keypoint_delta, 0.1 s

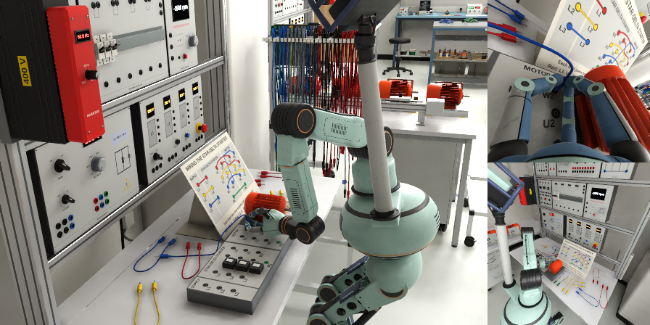R -2 799 1520, -73 20 65, 63 -17 76, 3, tips 0 -19 145, 4 0 146, -5 2 147. Base. Camera 881, -1 36 93, 100 3 0

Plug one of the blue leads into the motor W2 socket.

R499496502481526468523514523t500528483i464482463m537479462 B500500500
